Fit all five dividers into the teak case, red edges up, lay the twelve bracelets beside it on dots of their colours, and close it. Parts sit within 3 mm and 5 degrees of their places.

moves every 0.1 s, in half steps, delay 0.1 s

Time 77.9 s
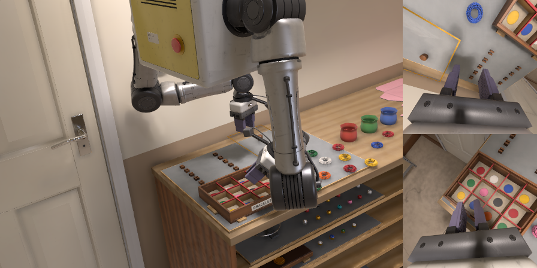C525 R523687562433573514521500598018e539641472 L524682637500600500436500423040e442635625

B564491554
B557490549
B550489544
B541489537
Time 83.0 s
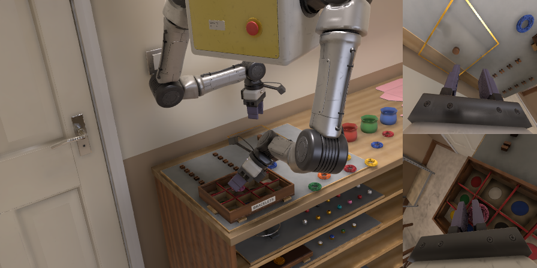C525 R507701571429570497524528593013e560637500 L535682662500600500456500410040e459635632

R501510501500500500505
hold
R500500500
hold
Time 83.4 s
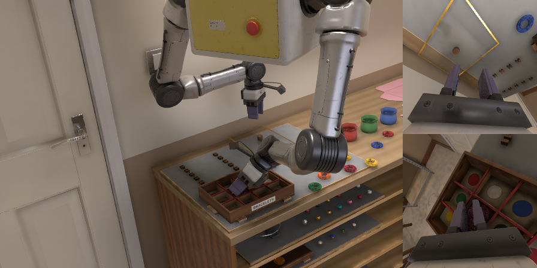C525 R507705571429570497524528593020e560637502 L535682662500600500456500410040e459635632

hold
hold
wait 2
R503464503501498499500
R509430510
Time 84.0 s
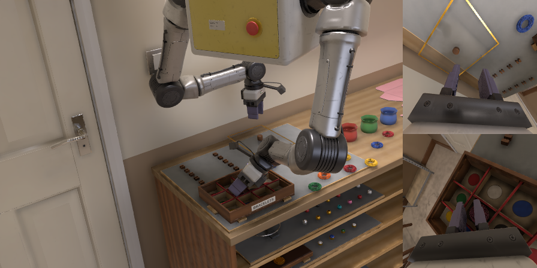C525 R507705571429570497524528593018e560637502 L535682661500600500456500410040e459635632

R532434536509492498500
R555464563513486496500
R572490586517482495500
R575500588519482497500
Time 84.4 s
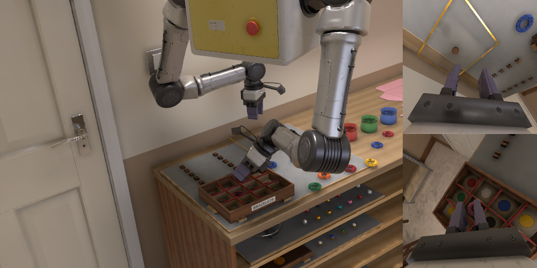C525 R513694578430572497519522596018e563638503 L534682661500600500456500410040e459635632

R575506586519482497500e559526576
R574506584518484499500
R574510584517484501500
R569516578517484501500
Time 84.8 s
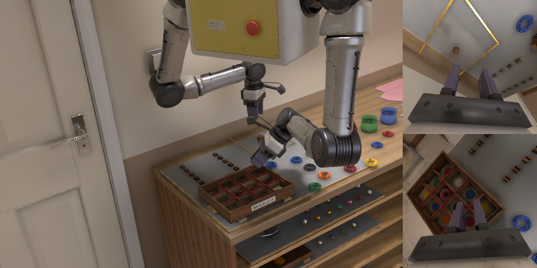C525 R528694596432573498507509599018e574644518 L535682661500600500456500410040e459636632

R548536556511488501500
R527550530506494500500
R510540508503498500500
hold
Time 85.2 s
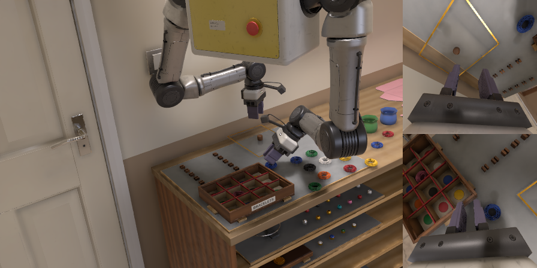C525 R539701608432573498498501600018e581645531 L535682662500600500456500410040e459636632

hold
R500500500
R500502506
R499506531
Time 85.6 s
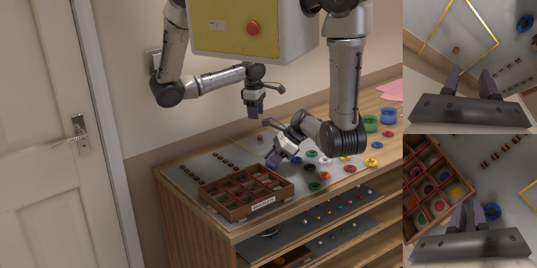C525 R539703608432573499498500600018e581645531 L535682662500600500456500410040e459636632

R499514555
R501528548
R502538520500502500489
R501530499
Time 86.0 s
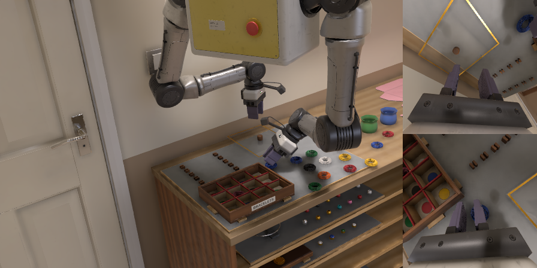C525 R539706616432573499498500600018e580645540 L535682662500600500456500410040e459636632

R500512497500500500500
hold
hold
hold
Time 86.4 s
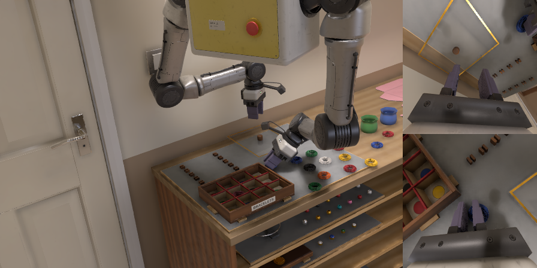C525 R539709616432573499498500600013e580644542 L535682662500600500456500410040e459635632

hold
hold
R499464499
R495428491499500499500
R485418465496504498500
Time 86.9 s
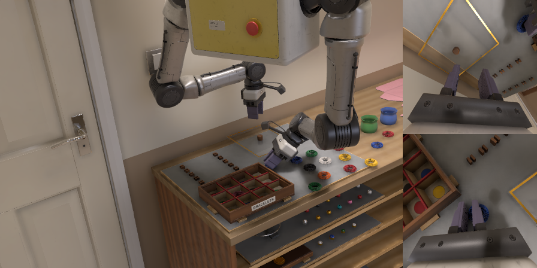C525 R539707616432573499499500600013e580645541 L535682662500600500456500410040e459636632

R471436435492508500500
R460466409487512501500
R454490399484512501500e477492407
R454502396484514501500
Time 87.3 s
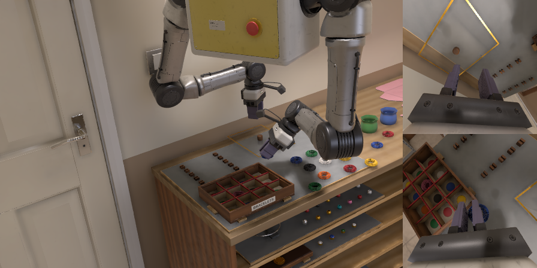C525 R534694605432574499504505600013e577645526 L535682661500600500456500410040e459636632

R455504397486514502500
R454506396486514502500
R455506397486512502500
R455506397486512502500
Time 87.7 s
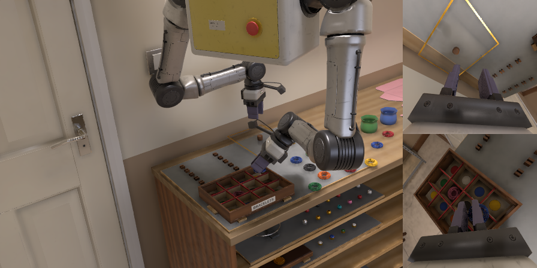C525 R525695584431573498514516598013e572641507 L535682661500600500456500410040e459635632

R458504403487512504500
R463506415487512504500
R471504432490510504500
R483502461
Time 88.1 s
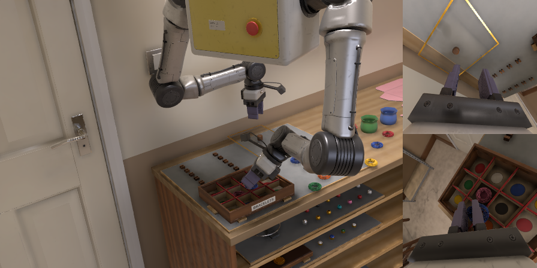C525 R516696564430571497522525594013e566634491 L535682661500600500456500410040e459635632

R495500486
hold
hold
R500520500
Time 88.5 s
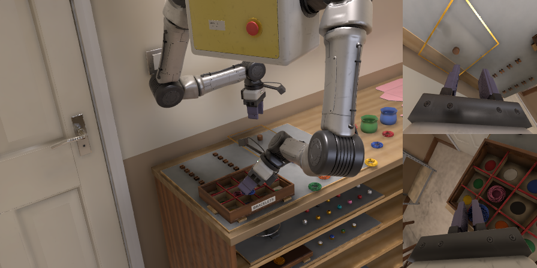C525 R514696559429570497523527593013e565632487 L535682662500600500456500410040e459635632

R501540501
R501544504500502500500e506510519
R500534503500502500510e506508513
R500518500500500500505
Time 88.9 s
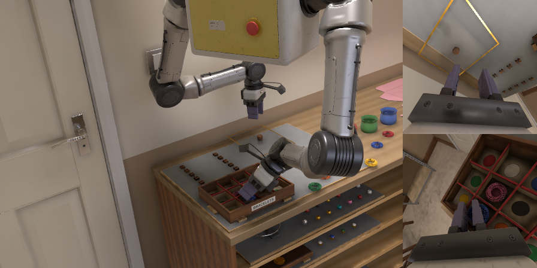C525 R514702559429570497524528593013e566633490 L535682662500600500456500410040e459635632

hold
hold
hold
hold
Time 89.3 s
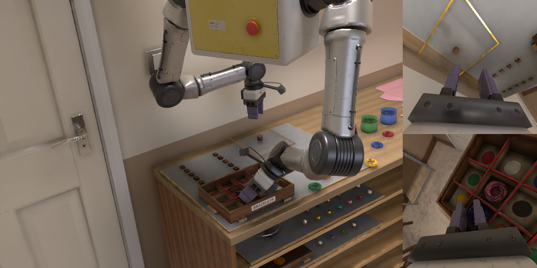C525 R514705559429570497524528593018e566634491 L535682661500600500456500410040e459636632

hold
R503464500
R515430502501500499500
R549436509507500496500
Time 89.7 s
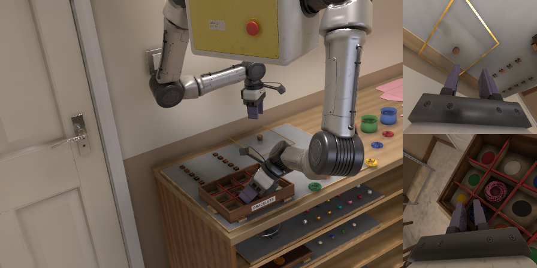C525 R514702559429570497524528593018e566634490 L535682662500600500456500410040e459636632

R587464518514500495500
R612488525517500495500
R616500527517498495500
R612506525517498495500
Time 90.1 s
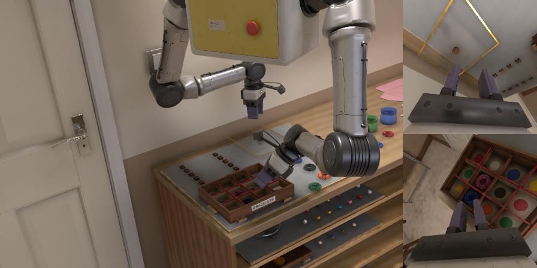C525 R530693562431572503525519595018e575632485 L535682662500600500456500410040e459636632

R612508525517500495500
R611514524517500498500
R605522523517500498500
R581538518511500498500
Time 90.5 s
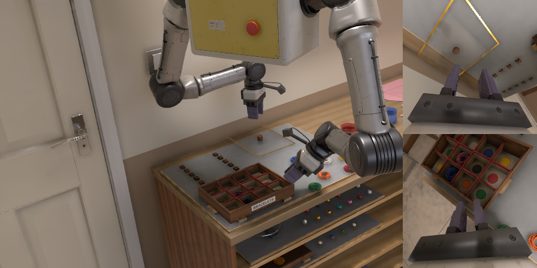C525 R553695567433573512524507597018e589632486 L535682661500600500456500410040e459635632

R550548511507502499500
R520534504
R504512502501500499500
R500502500
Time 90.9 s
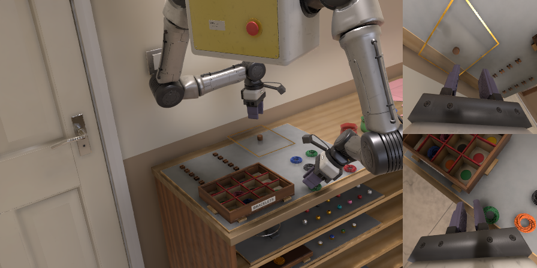C525 R565702570434573517525500597018e595633489 L535682662500600500456500410040e459636632

hold
R503502503
R513508520
R524518541
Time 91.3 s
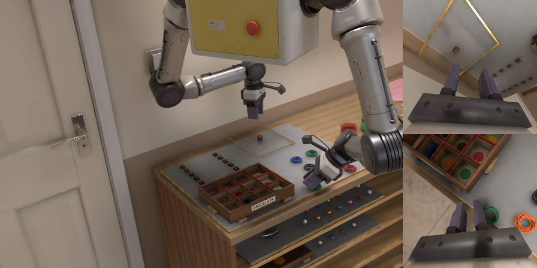C525 R565703570434573517524500597018e595633489 L535682661500600500456500410040e459636632

R520530536
R508536515500502500489
R500526497
R500510497500500500500
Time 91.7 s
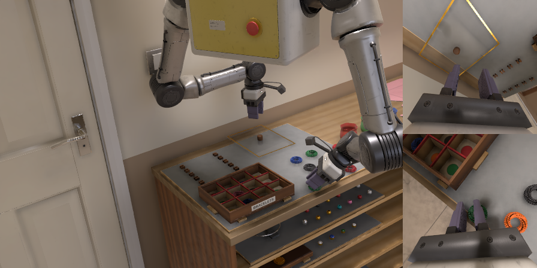C525 R568708576434573517525500597018e596637496 L535682662500600500456500410040e459636632

hold
hold
hold
hold
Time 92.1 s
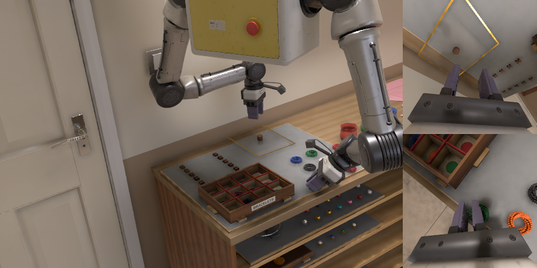C525 R568709576434573517525500597012e596637496 L535682661500600500456500410040e459636632

hold
R494466500
R485434498
R455424492496500501500
R426440487491500502500
